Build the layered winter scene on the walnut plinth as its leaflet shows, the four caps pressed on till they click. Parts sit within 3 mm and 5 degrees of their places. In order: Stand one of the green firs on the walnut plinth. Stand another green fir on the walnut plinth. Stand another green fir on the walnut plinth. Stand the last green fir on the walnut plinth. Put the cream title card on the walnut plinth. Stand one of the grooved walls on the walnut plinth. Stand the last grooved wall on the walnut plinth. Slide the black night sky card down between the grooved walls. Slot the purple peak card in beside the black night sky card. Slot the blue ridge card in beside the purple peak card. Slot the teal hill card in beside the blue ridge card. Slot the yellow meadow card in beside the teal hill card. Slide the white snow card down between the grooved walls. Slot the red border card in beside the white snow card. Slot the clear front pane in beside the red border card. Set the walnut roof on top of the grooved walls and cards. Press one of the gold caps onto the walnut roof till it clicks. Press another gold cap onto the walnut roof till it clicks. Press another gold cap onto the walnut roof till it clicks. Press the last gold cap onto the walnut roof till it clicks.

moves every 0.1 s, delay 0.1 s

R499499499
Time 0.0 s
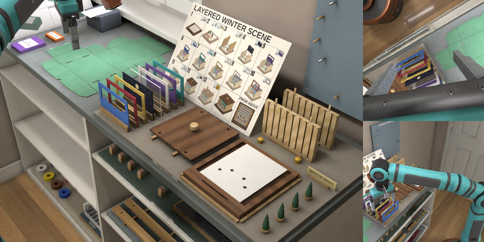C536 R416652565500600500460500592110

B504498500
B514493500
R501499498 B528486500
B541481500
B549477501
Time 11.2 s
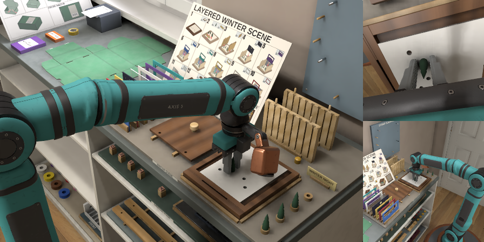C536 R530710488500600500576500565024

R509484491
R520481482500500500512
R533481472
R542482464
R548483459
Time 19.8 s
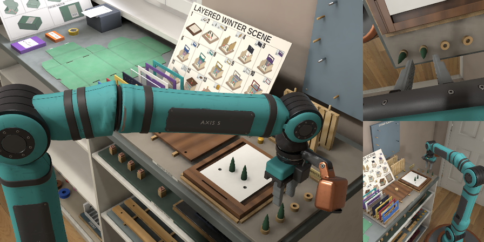C536 R556701448500600500576500565036

R499534500
R499532500
R499524500
R498513500
hold
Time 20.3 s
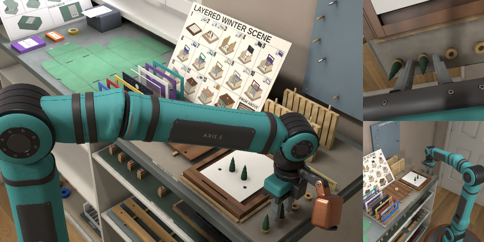C536 R556713448500600500576500565036

hold
hold
R499499500500500500464
hold
hold
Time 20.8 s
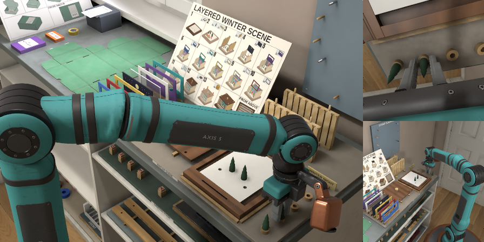C536 R556713448500600500576500565015

hold
R499495500
R499489500
R497482503
R494479507
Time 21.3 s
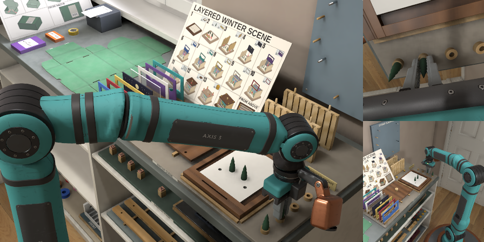C536 R556710448500600500576500565014

R486480517
R475483529
R465488540
R461491545501500500500
R463494542
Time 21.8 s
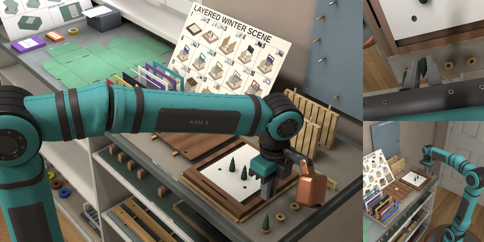C536 R546704461500600499576500565014

R469497535
R478502525
R488507514
R495508506
hold
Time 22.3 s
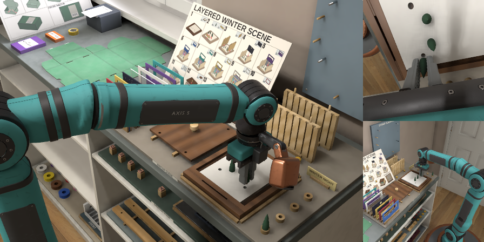C536 R537705471500600500576500565014

R498502500
hold
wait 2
R500500500
R500502500
R499505500
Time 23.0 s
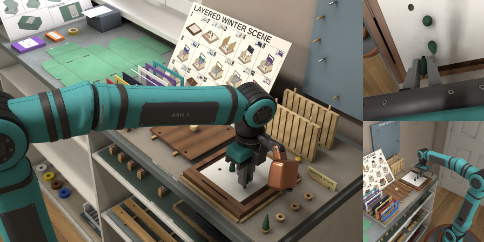C536 R537706471500600500576500565014

R499506499
R499506499
R499506499
R499506500
R499505500
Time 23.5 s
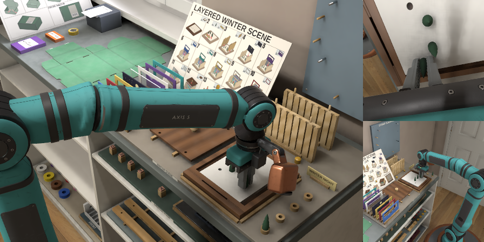C536 R537709471500600500576500565014

hold
hold
hold
R499500500500500500510
hold
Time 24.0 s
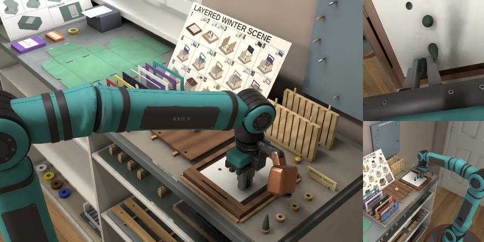C536 R537710471500600500576500565014

hold
hold
R499497499
R500492499
R501486497
R508481488
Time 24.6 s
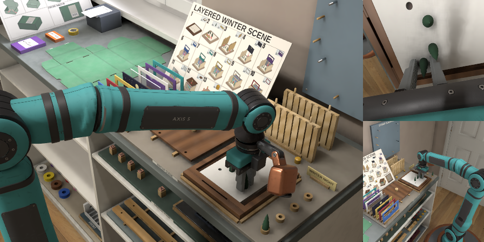C536 R537709471500600500576500565024

R516478476500500499512
R523478461
R525479451
R518481445
R509483444
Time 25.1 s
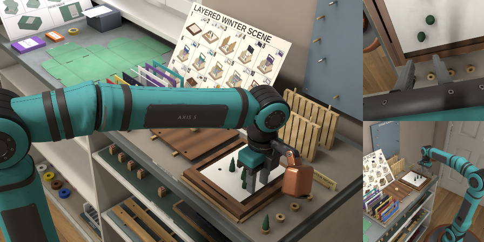C536 R545701458500600501576499565036

R500486450
R497491460
R497499475
R498505487
R498505495
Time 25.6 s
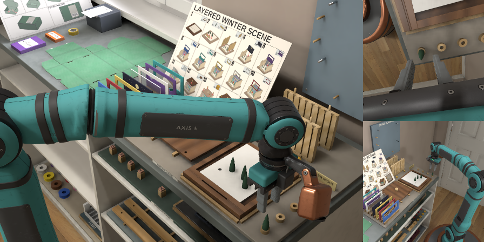C536 R546697440500600501576499565036

hold
hold
hold
hold
R499506500
R499515500
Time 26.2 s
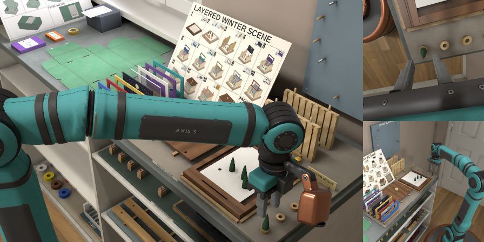C536 R546699439501600500576499565036

R499527500
R499534500
R499532500
R499525500
R499513500
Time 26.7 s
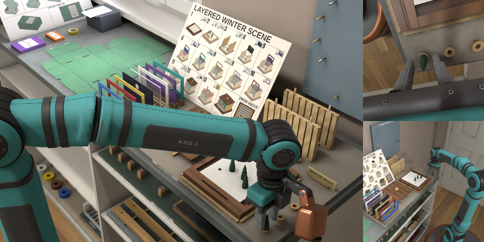C536 R546711439500600500576499565036

hold
R499500500
hold
R499499500500500500464
hold
hold
